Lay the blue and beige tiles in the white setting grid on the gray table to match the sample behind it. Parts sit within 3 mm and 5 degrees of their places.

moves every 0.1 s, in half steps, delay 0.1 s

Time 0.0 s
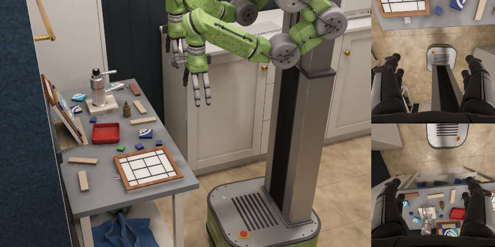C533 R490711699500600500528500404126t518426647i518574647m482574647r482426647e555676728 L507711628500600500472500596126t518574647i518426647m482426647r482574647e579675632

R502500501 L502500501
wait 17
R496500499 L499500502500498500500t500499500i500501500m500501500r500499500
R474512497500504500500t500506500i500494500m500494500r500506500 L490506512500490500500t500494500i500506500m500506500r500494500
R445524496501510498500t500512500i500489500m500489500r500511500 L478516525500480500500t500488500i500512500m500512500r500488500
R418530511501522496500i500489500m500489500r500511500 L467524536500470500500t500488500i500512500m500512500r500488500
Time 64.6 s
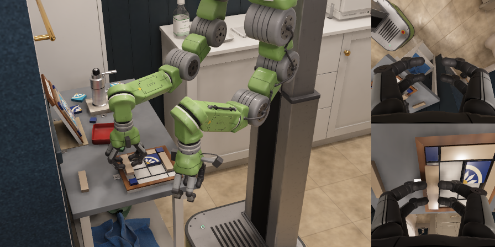C533 R450751579500600500594500534018t518482630i518516630m482517630r482482631e496691641 L501727516500600500468500405030t518523630i518477630m482477631r482523630e547692571

hold
R501510502
R503524503
R503524503
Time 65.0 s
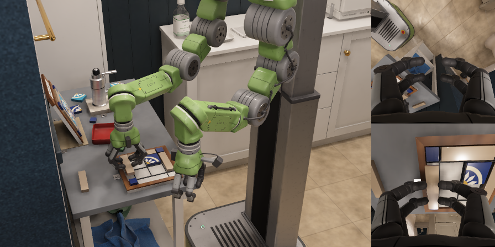C533 R450752579500600500594500535018t518482630i518516630m482517630r482482631e496691641 L501727516500600500468500405030t518523630i518477630m482477631r482523630e547692571

R501516504
R499508502
R501504502
R501502502
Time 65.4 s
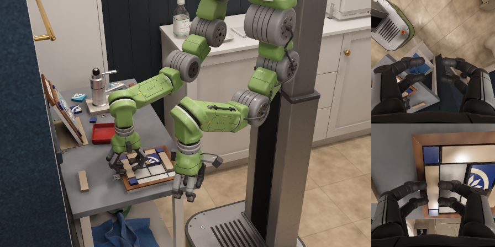C533 R450757579500600500594500535018t518482630i518516630m482517630r482482631e496692641 L501727516500600500468500405030t518523630i518477630m482477631r482523630e547692571

hold
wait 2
Rt500505497i500492496m500491495r500510495
R501500502t500501500i500499500m500499500r500501500
Rt500499500i500501500m500501500r500499500
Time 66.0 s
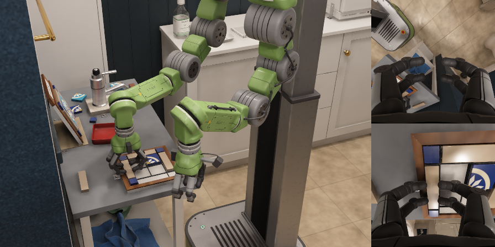C533 R450757579500600500594500535018t518482630i518516630m482517630r482482631e496693641 L501727516500600500468500405030t518523630i518477630m482477631r482523630e547692571

Rt500498500i500502500m500502500r500498500
Rt500497500i500503500m500503500r500497500
Rt500496500i500504500m500504500r500496500
Ri500504500m500505500r500496500
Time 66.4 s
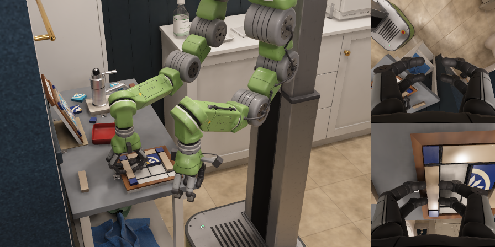C533 R450757579500600500594500535021t518480630i518518630m482518630r482481631e496693641 L501727516500600500468500405030t518523630i518477630m482477631r482523630e547692571

Rt500498500i500504500
hold
hold
hold
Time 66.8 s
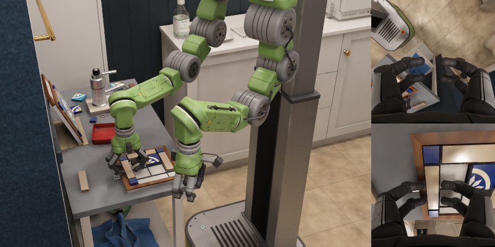C533 R450757579500600500594500535029t518477630i518523630m482523631r482477631e496693641 L501727516500600500468500405030t518523630i518477630m482477631r482523630e547692571

Rt500500501
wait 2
R501486502t500498500i500502500m500502500r500498500
R498470506t500492500i500507500m500507500r500493500
R486454519499496502500t500491501i500509500m500509500r500491500
R471444535499488502500
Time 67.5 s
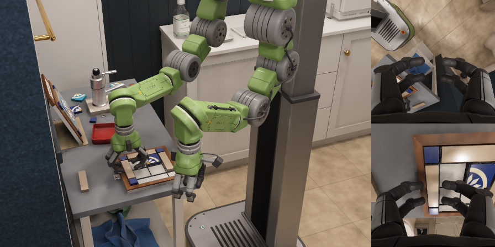C533 R450755579500600500594500535034t518475631i518525630m482525631r482475631e497692642 L501727516500600500468500405030t518523630i518477630m482477631r482523630e547692571

R454434557499480502500t500497500
R438430576499474502500
R431434588499470502500
R431438594501468502500
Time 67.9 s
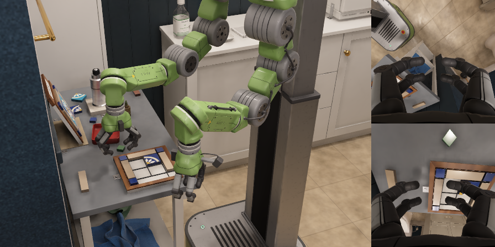C533 R440741590498600498588502547048t518468631i518532630m482532631r482468631e494689647 L501727516500600501468501405030t518523630i518477630m482477631r482523630e547692571

R432446597501468502500
R432450599501468502500
R433456603503468503500
R434462606503468503500
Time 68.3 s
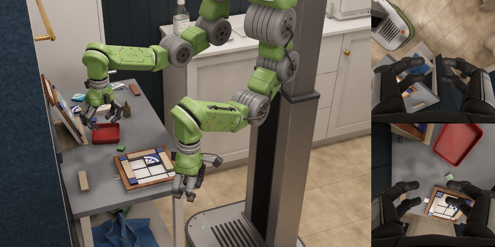C533 R425729610497600497575504566048t518468631i518532630m482532631r482468631e489683655 L501727516500600501468500405030t518523630i518477630m482477631r482523630e547692571

R437470609503468503500
R439474611503470503500
R442480614504470501500
R443486617504472501500
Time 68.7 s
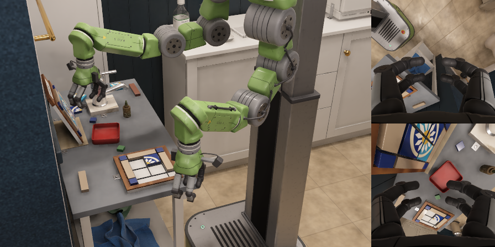C533 R411723633496600498558504582048t518468631i518532630m482532631r482468631e484677663 L501727516500600500468500405030t518523630i518477630m482477631r482523630e547692571

R445492617504472501500
R449498618504474501500
R453506620502476499500
R457514621502480499500
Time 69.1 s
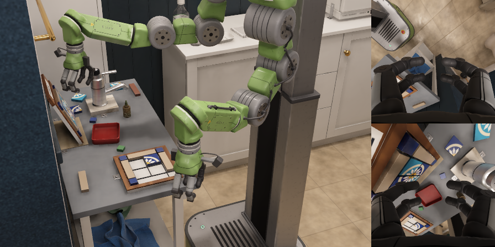C533 R399721658496600499540502592048t518468631i518532630m482532631r482468631e476673671 L501727516500600500468500405030t518523630i518477630m482477631r482523630e547692571

R461524620502484499500
R468534618502488499500
R473548615502492501500e468496547
R479562607502496501500
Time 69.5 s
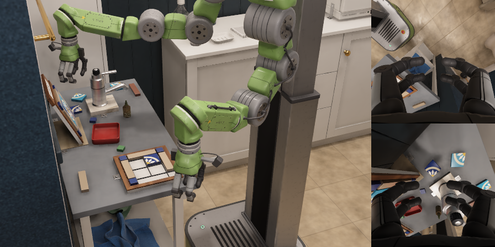C533 R390726684499600500528501596048t518468631i518532630m482532631r482468631e468670681 L501727516500600500468500405030t518523630i518477630m482477631r482523630e547692571

R486580592500500500500
R491594574
R497588545502500501500
R501568519
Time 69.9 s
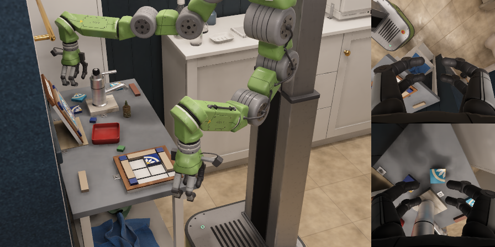C533 R386743704500600499526501597048t518468631i518532630m482532631r482468631e461672691 L501727516500600500468500405030t518523630i518477630m482477631r482523630e547692571

R501536502
R502510499
hold
hold
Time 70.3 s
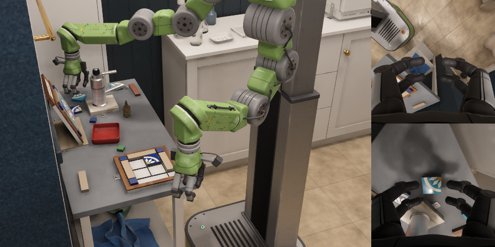C533 R385752707500600500526500597048t518468631i518532630m482532631r482468631e460674692 L501727516500600500468500405030t518523630i518477630m482477631r482523630e547692571

hold
hold
hold
R503498497
R503498497
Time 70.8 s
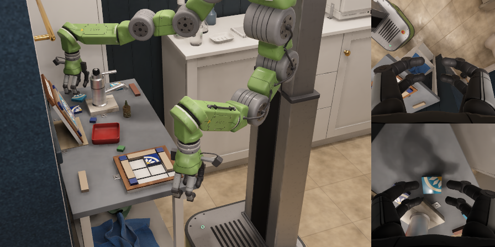C533 R385752707500600500526500597048t518468631i518532630m482532631r482468631e460674692 L501727516500600500468500405030t518523630i518477630m482477631r482523630e547692571

hold
hold
R502520499
R501540496
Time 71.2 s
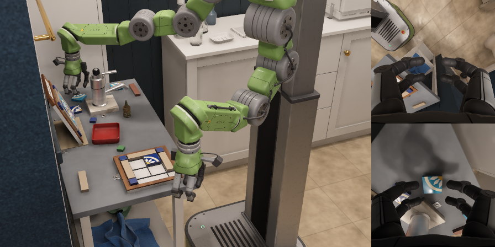C533 R385752707500600500526500597048t518468631i518532630m482532631r482468631e460674692 L501727516500600500468500405030t518523630i518477630m482477631r482523630e547692571

R503538497
R501522498
R502510499
hold
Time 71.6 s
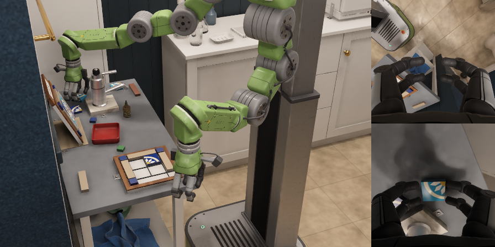C533 R385760706500600500526500597048t518468631i518532630m482532631r482468631e459676692 L501727516500600500468500405030t518523630i518477630m482477631r482523630e547692571

R504498501
hold
Rt500502500i500497500m500497500r500503500
Rt500504500i500495500m500495500r500505500
R502500499m500495500
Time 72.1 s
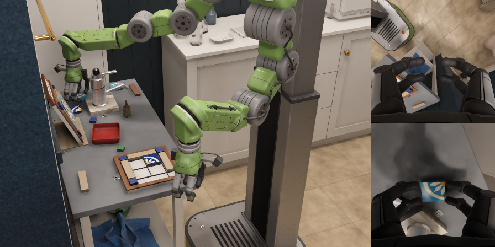C533 R385760706500600500526500597047t518468631i518532630m482532631r482468631e459676692 L501727516500600500468500405030t518523630i518477630m482477631r482523630e547692571

Rt500504500i500496500m500496500r500504500
Rt500503499i500497499m500497499r500503499
Rt500504498i500495498m500494498r500505498
hold
Rt500504498
R502498499t500505498i500494498r500506498
R502488499i500493498m500493498r500507498
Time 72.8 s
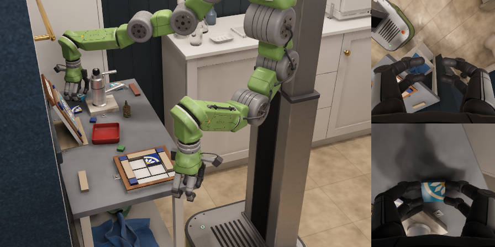C533 R385760706500600500526500597041t518471631i518529630m482529631r482472630e459676692 L501727516500600500468500405030t518523630i518477630m482477631r482523630e547692571

R502472499t500506497i500492497m500492497r500508497
R502448494t500507497i500491496m500491496
R505426483i500490496m500490496r500509497
R509408455500492500500t500508497i500489496m500489496r500510496
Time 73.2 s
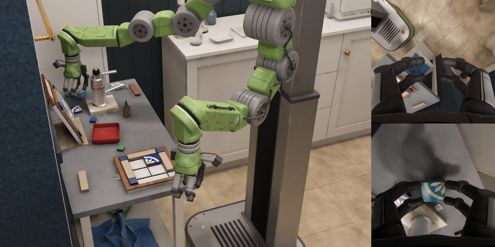C533 R385753705499600500526500597041t518472631i518529630m482529631r482472630e460675691 L501727516500600500468500405030t518523630i518477630m482477631r482523630e547692571

R514402425500484500500i500488495m500488495r500511496
R523412400500476500500t500509497i500487495m500487495r500512496
R532428389501470498500t500510496i500486494m500486494r500513495
R543448381499466498500
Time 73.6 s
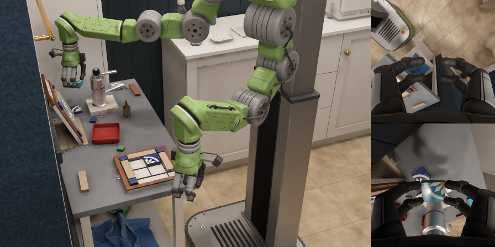C533 R389734689498600500513500599041t518472631i518529630m482529631r482472631e466673684 L501727516500600500468500405030t518523630i518477630m482477631r482523630e547692571

R550460379499466498500
R560472380499466498500
R566482382501468498500e548496456 Le498502499
R571492383501470498500
